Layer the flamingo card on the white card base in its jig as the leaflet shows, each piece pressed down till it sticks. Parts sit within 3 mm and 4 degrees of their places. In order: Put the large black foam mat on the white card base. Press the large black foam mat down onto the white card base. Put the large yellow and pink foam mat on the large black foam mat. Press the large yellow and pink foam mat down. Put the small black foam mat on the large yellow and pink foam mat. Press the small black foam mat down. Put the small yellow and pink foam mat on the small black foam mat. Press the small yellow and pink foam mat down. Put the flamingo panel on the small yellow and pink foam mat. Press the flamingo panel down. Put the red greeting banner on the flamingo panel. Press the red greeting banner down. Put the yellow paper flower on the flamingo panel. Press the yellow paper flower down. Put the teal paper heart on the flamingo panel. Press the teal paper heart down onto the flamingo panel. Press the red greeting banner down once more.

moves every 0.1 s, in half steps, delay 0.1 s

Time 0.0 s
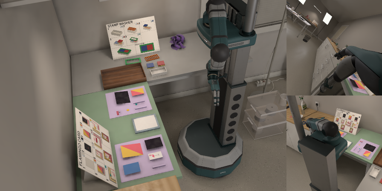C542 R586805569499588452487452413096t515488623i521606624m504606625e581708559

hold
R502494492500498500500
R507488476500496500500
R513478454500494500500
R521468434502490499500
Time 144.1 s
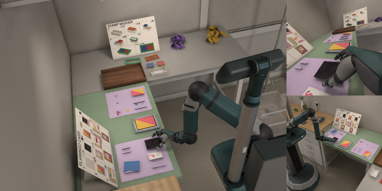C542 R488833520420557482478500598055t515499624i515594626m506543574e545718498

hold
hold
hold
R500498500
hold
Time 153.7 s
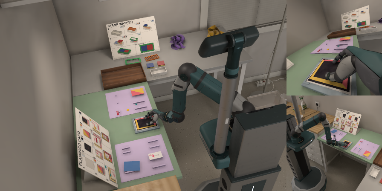C542 R476833563419557484480499598024t517520624i516574625m506544574e537719537

R500494500t498503500i499497500
R503480496t497487501i498512501m500500501
R514466481t498477501i498522501m500500502
R528464464500496500500t499480500i499519500
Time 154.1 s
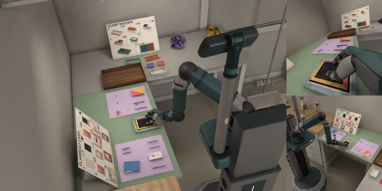C542 R477830562420557484480500598024t516520624i515575626m506544572e538717537

R533472457500496500500m500500502
R532484458498496501500t500495500
R525490463
R518494474497498499500
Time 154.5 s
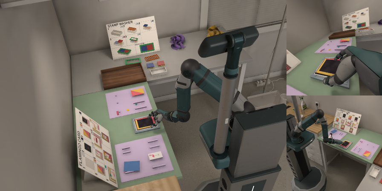C542 R484825554420557481477500597048t515504624i515590625m506544574e540710533

R508496486
R502500495500498500500
hold
hold
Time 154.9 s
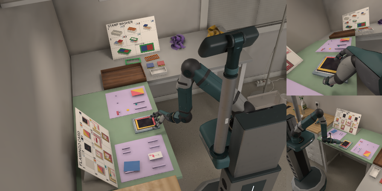C542 R485825551420557480477501597048t515504624i515590625m506544574e540709532

hold
B505500500
B515500500
R499500503 B526500500
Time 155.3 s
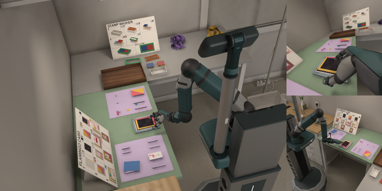C542 R485824552420557480476500597048t515504624i515590625m506544574e540709532

B536500500
B545500500
B553500500
B559500500
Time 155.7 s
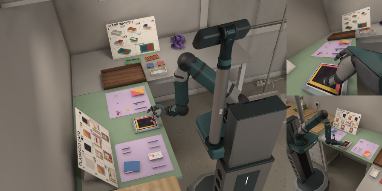C542 R481824568420557480476500597048t515504624i515590625m506544574e537709546

B564500499
B568500499
B569500500
B569500500
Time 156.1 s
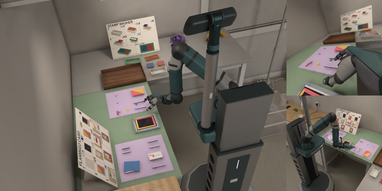C542 R475824596420557480477501597048t515504624i515590625m506544574e531709572

B567500500
B563500500
B557500500
B550500499
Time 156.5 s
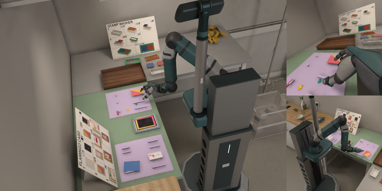C542 R469825623420557480477501597048t515504624i515590625m506544574e525709600

B542500499
B533500500
B522500500
B511500500
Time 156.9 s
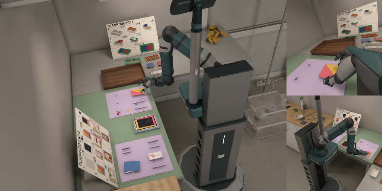C542 R466825639420557480477501597048t515504624i515590625m506544574e521709618

hold
hold
hold
hold
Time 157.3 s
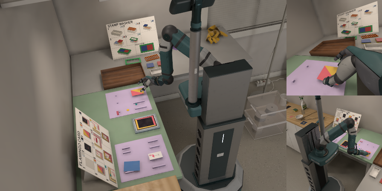C542 R465824641420557480477501597048t515504624i515590625m506544574e520709621

R494510501
R488520500501498502500
R484528500
R485532501503498501500
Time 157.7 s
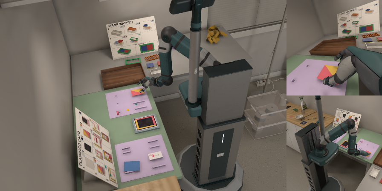C542 R464827641420557480476500597048t515504624i515590625m506544574e519711621

R489528501
R496522500
R500514500
R500508500
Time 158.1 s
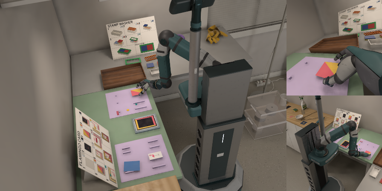C542 R462833641420557480475499597048t515504624i515590625m506544574e515717622

R500504500
R500502500
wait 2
Rt500506500i500493500
Rt500512500i500487500
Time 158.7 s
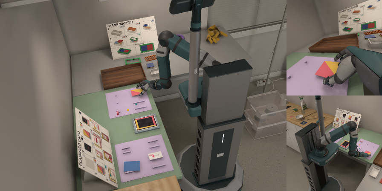C542 R462834641420557480475499597048t515504624i515590625m506544574e515719623

Rt500512500i500487500
Rt500505500
Ri501496500m500500499
Rt500506499i501494499m500500497
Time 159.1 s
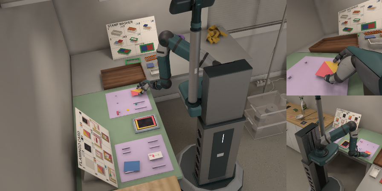C542 R462833641420557480475499597033t516513625i515578625m506544574e515719623

hold
Rm500500497
R500500500t499504500m500500497
R500496500i500495500m500500497
R500492500m500500497
R500484500500500500500m500500497
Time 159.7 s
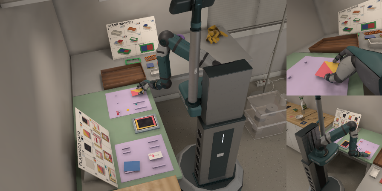C542 R462833641420557480475499597030t516515624i516576625m506544569e515718623

R500478500
R500470500m500500497
R500468500
R500478500
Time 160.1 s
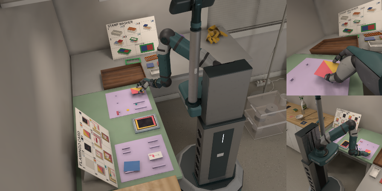C542 R462829641420557480475499597030t516515624i516576625m506544566e517714622

hold
hold
hold
R501496497502498495500
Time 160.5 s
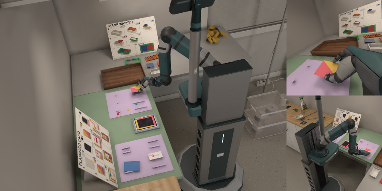C542 R462826641420557480475499597030t516515624i516576625m506544565e519711621

R500490496505494488500
R499484494509490484500
R498480492513486477500
R494472489516478466500
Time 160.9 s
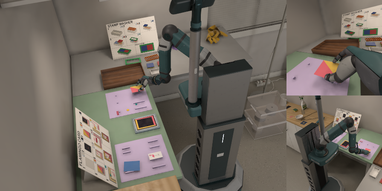C542 R462824640427565479470497595030t516515624i516576625m506544565e521707619

R493464488519472460500
R494462485522468456500
R494464485520464457500
R494470485518462458500
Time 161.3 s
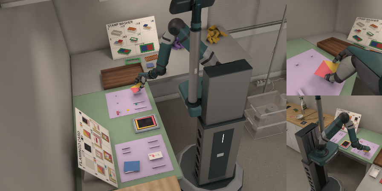C542 R462818637454586477450496586030t516515624i516576625m506544565e530695613

R494476485516460459500
R493486483515458460500
R493492483513458461500
R493496483511456462500
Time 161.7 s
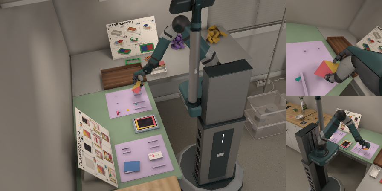C542 R462814634488597480427505568030t516515624i516576625m506544565e535689608

R494498481509454463500
R494500481509454466500
R495502482507452467500
R495500482505452468500
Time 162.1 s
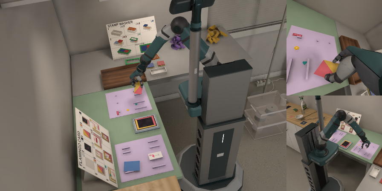C542 R462814631519597488412522541030t516515624i516576625m506544565e533690607

R496500480503452469500
R496502480502450470500
R497502481500450470500
R497502481498450471500
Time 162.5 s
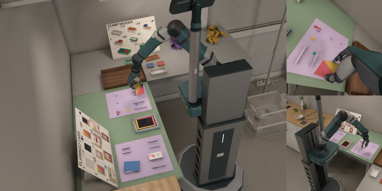C542 R462814627543590502410543508030t516515624i516576625m506544565e528694606

R497502481496450472500
R498502480495448473500
R499502482492448473500
R499502482492450473500
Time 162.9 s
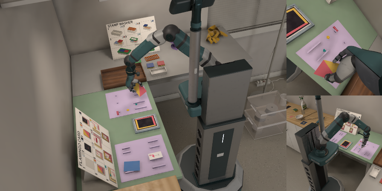C542 R462814624556580519424560475030t516515624i516576625m506544565e521700605

R499502482490450474500
R499502482488450474500
R502502483486450474500
R502502483484450475500
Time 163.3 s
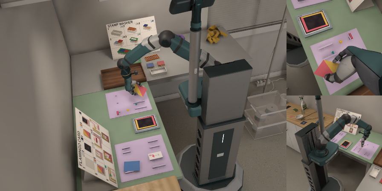C542 R462814621561571535451568445030t516515624i516576625m506544565e514708604

R502502483482450476500
R502506483479450475500
R503512485477452474500
R502516487475454475500
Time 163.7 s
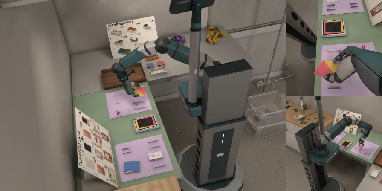C542 R462815618558567547488564424030t516515624i516576625m506544565e508717602

R502520487473456476500
R502522487470456475500
R502524487470458475500
R501522490471464477500
